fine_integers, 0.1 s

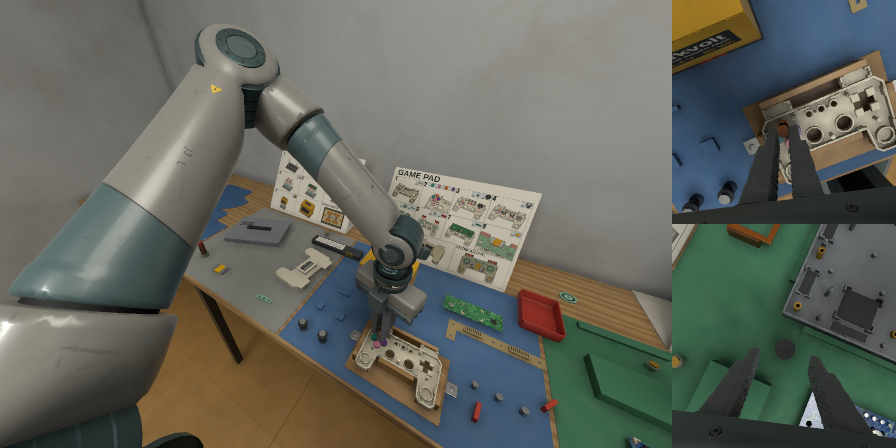R 467 -556 63, 4 -34 -94, -99 -11 0, 60. L 440 46 58, 0 0 -100, -41 -91 0, 12. Base. Camera 137 31 545, 77 31 -56, 38 -93 0
46728,-55564,6290,21473,-19277,3778,5971,43970,4615,5791,-30703,6541,6,1217,0,0,0

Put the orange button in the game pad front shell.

46729,-55570,6287,21474,-19276,3772,5971,44025,4619,5423,-30702,6541,2,980,5,-2,-2
